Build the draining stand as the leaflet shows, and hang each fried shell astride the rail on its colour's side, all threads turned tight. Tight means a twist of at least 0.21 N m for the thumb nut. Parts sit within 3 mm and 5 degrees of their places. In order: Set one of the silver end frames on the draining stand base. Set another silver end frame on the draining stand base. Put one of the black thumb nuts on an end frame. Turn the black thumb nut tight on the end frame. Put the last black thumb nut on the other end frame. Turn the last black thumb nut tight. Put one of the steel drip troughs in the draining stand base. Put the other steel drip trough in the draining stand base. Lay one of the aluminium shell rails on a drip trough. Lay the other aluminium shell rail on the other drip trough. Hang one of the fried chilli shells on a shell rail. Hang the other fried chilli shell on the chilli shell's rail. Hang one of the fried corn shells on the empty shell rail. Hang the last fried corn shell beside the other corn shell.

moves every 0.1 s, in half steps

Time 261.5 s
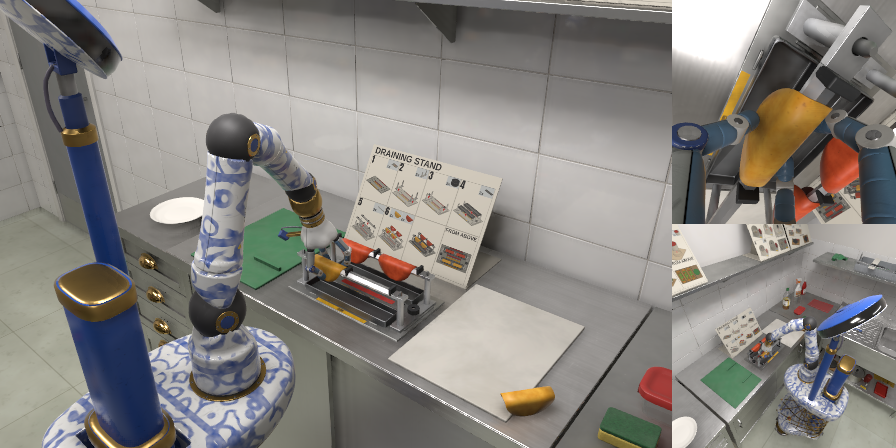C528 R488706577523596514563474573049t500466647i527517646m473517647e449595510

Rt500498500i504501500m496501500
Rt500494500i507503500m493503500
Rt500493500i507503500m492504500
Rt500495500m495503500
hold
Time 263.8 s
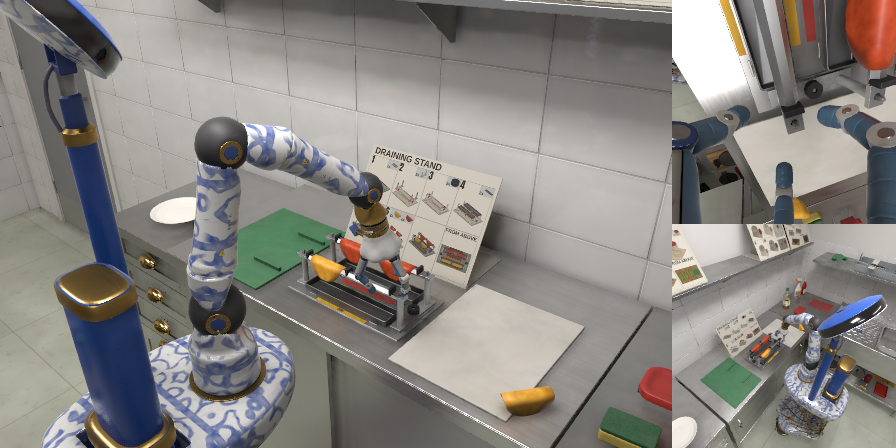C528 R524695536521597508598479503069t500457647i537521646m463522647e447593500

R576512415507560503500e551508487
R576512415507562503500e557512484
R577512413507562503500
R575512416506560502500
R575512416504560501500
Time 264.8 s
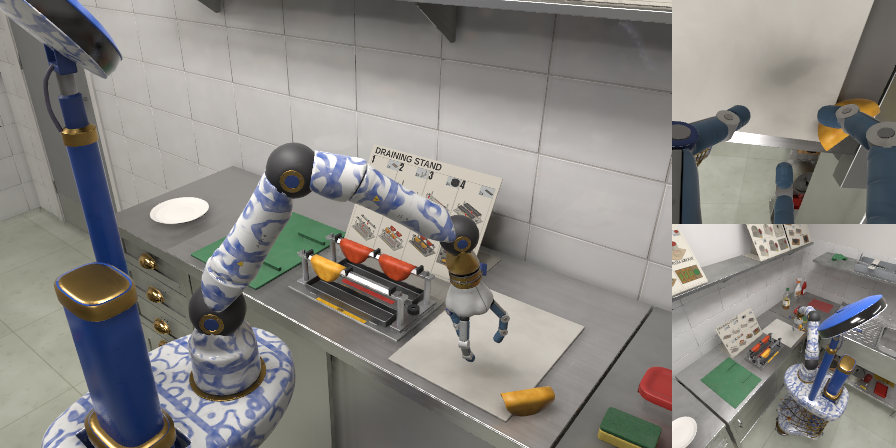C528 R563702490519598499549490413069t500457647i537521646m463522647e478605492

R574514421504546498500
R571514424504542498500e558548475
R565518429503536497500
R558520437503530497500
R545520457501520496500
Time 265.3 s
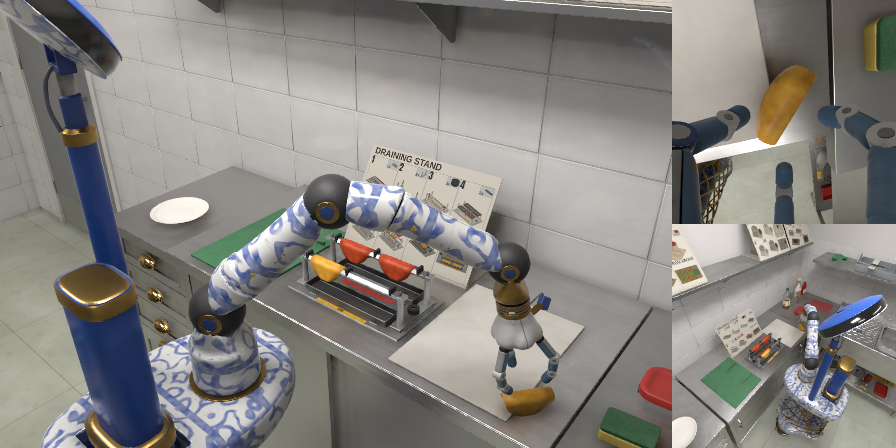C528 R581706470518598495514493401069t500457647i537521646m463522647e494618486

R526520474
R510510490
R504504498
R502500501500500500500
hold
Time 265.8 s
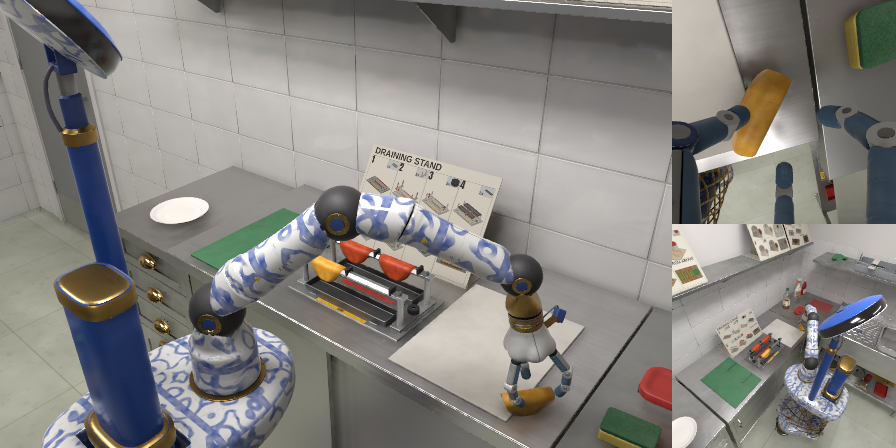C528 R584709466519598495510493401069t500457647i537521646m463522647e497621485

hold
hold
hold
R498512506498500499500
R496526512497500497500
R496542515
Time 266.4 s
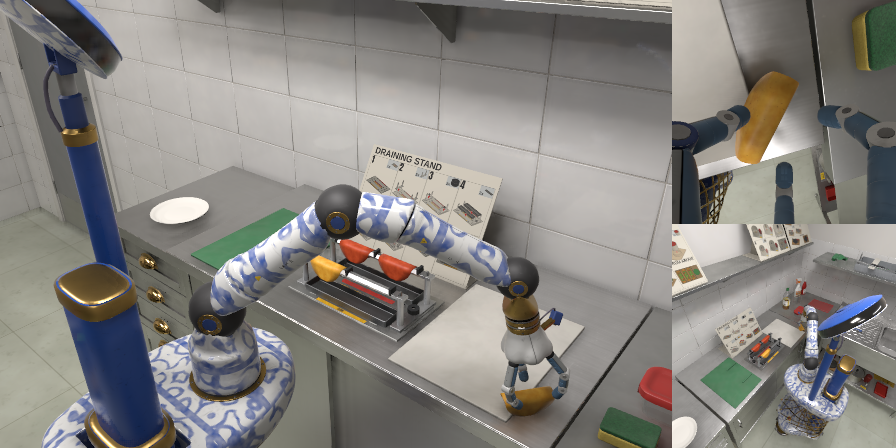C528 R584712468519598494510492401069t500457647i537521646m463522647e497621486

R497550513498500499500
R498546512
R498534509
R499518504
hold
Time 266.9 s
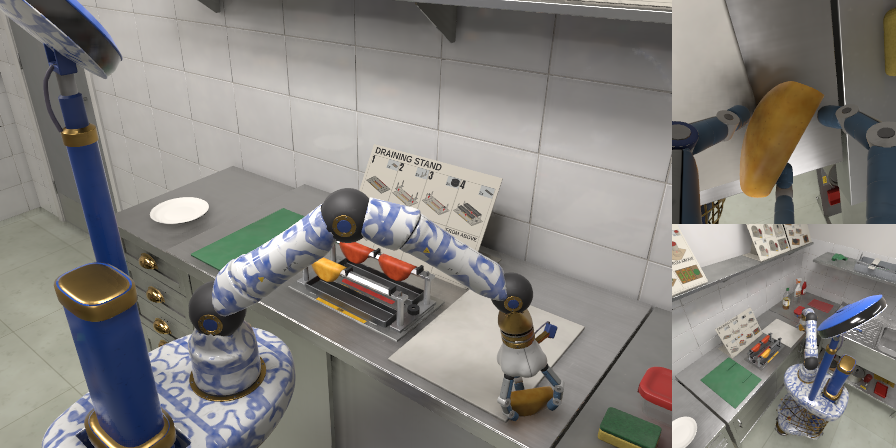C528 R583722470520598493510491401069t500457647i537521646m463522647e499624488

hold
hold
Rt500506500i495497500m505497500
Rt500511500i491495500m509494500
Rt500512500i490494500m510494500
Rt500512500i490494500m510494500
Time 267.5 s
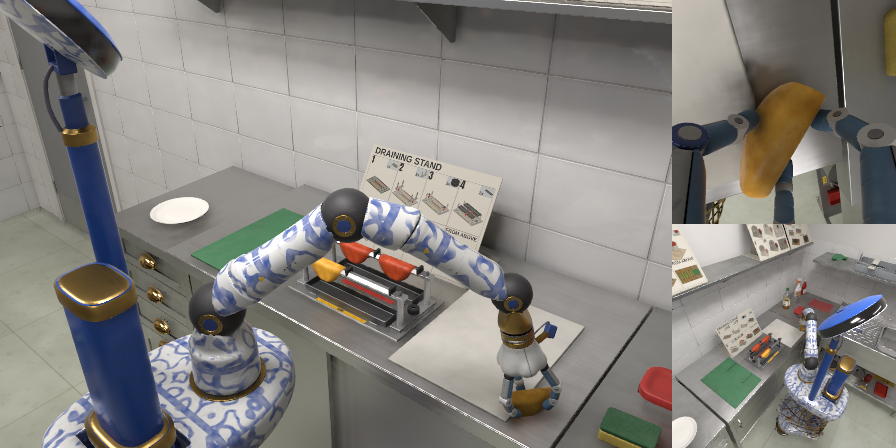C528 R583721470520598493510491401051t500467647i529517647m471517647e499624488

Rt500501500
Rt500502499i499499499m501499499
R498492499i501499499
R497478503
R487464516499496502500
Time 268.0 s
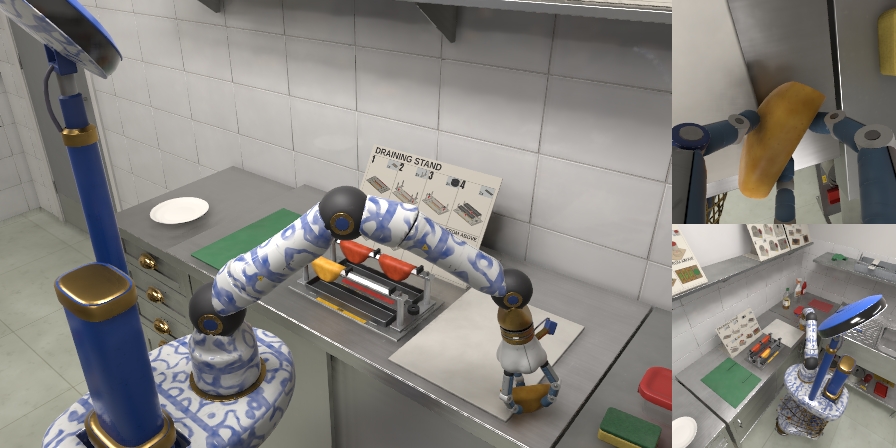C528 R583718471520598493510491401048t500467647i527517646m474517646e498622488

R471452533499488502500
R457448550497476503500
R448452561496462505500
R442460569497450507500
R437466575497442507500
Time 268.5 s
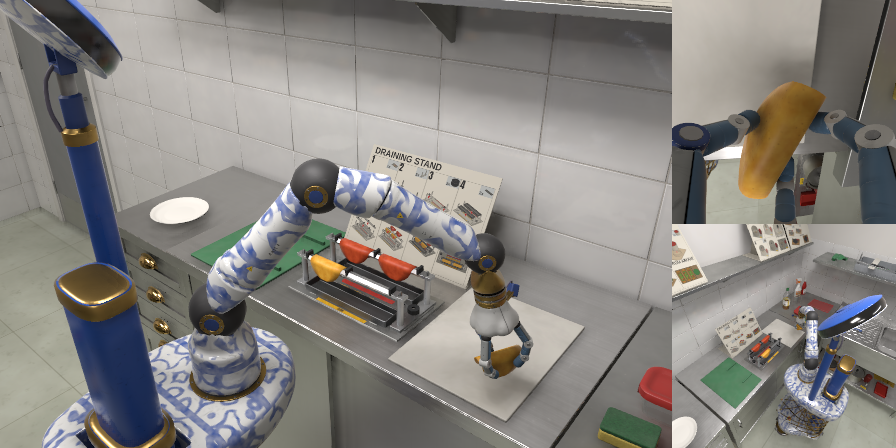C528 R570707486518598496541489409048t500467647i527517646m474517646e487611492

R435468578497438507500e449462500
R435470578498436506500
R437472575498434506500
R437474575499432504500
R437474575499432504500
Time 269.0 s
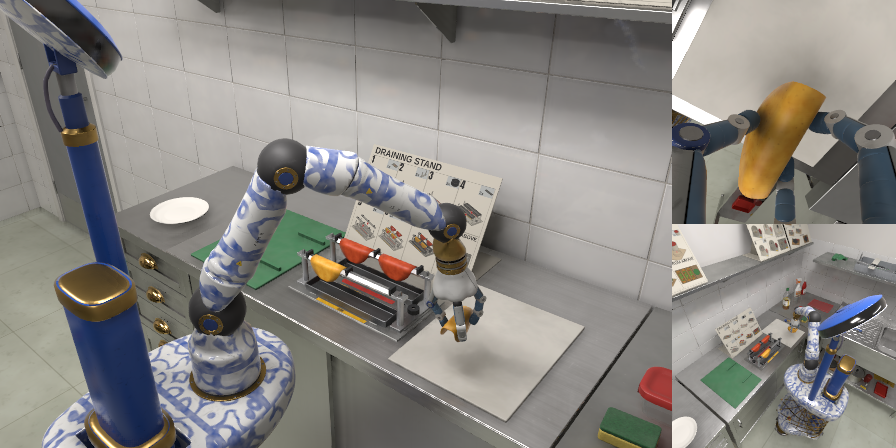C528 R554699506515599504585489448048t500467647i527517646m474517646e473602493

R437474572500432503500
R438476574500432503500
R440476572502432501500
R438476574503432500500
R436474577503432500500
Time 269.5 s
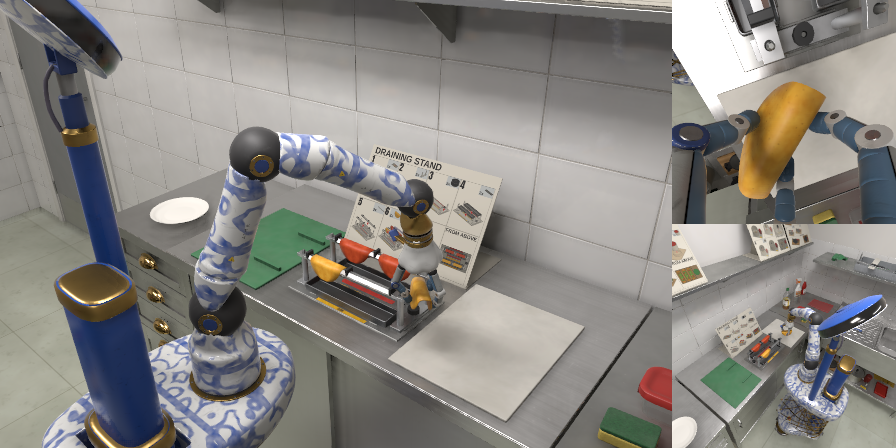C528 R537693525511599512599489507048t500467647i527517646m474517646e461597495

R435474578503432497500
R435476578503434497500
R435480578504436495500
R435486578504438495500
R437498575504446495500
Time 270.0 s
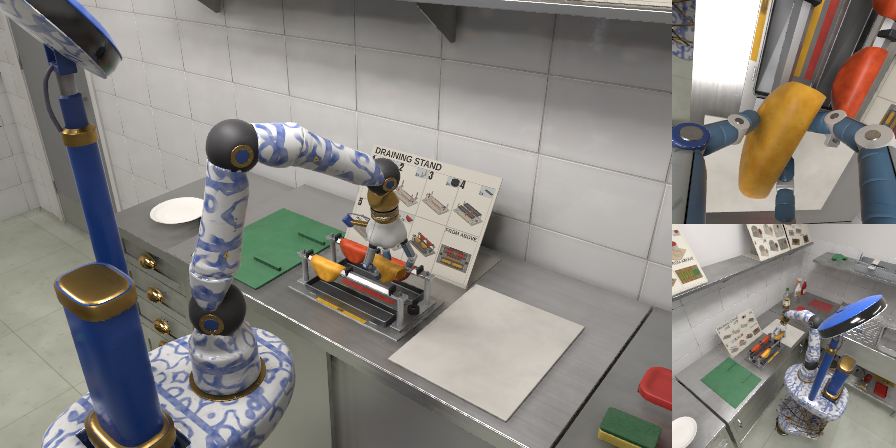C528 R520688546507598518579484560048t500467647i527517646m474517646e451594498

R443514567504462498500
R460526547503478500500
R479530527503490500500
R491524511
hold
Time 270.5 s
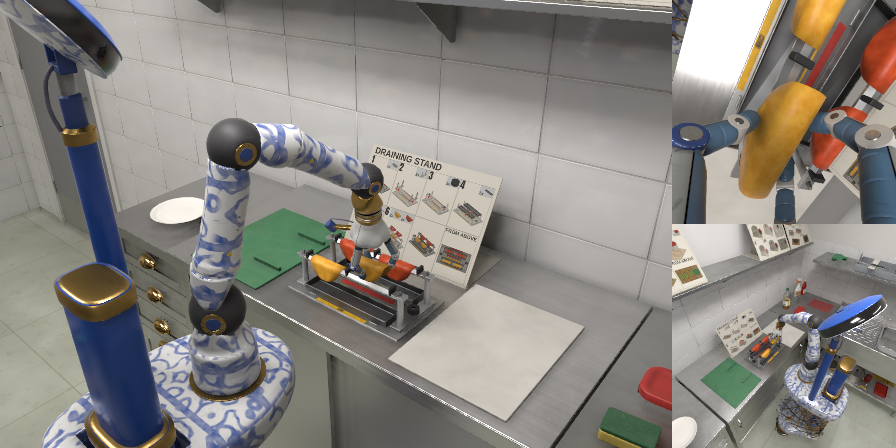C528 R513694555505598521569482570048t500467647i527517646m474517646e451594500

hold
hold
R498506499506498502500
R500512497512496504500
R500522497513494503500
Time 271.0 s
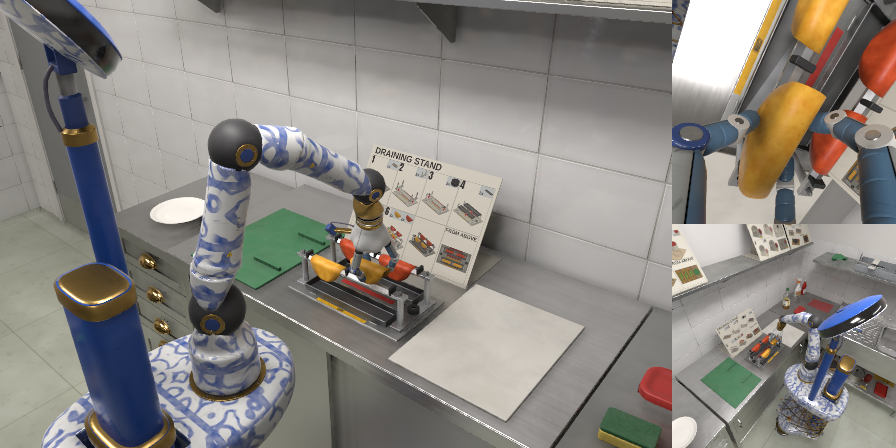C528 R512695555503597525568480570048t500467647i527517646m474517646e452594500

R501534498512496502500
R500544500
R501546498e535508492
R498536499
R500522500
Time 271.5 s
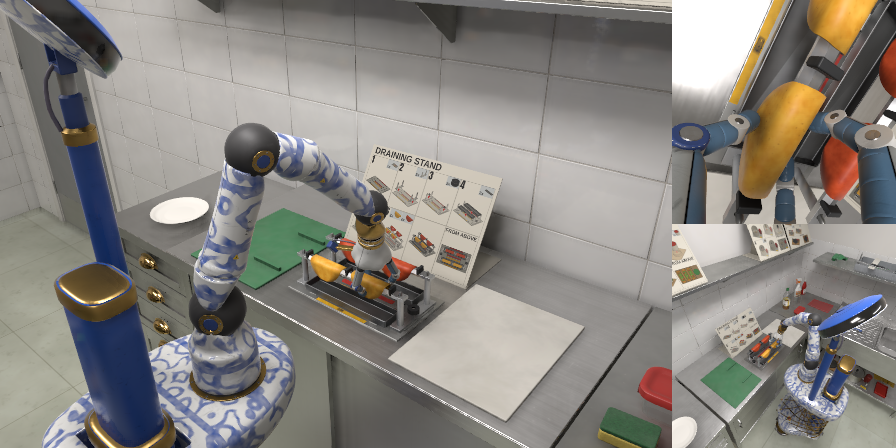C528 R512706555501595530567477570048t500467647i527517646m474517646e459596498

R499510502
R500504500
hold
hold
Rt500502499
Rt500500499i503500500m497500500
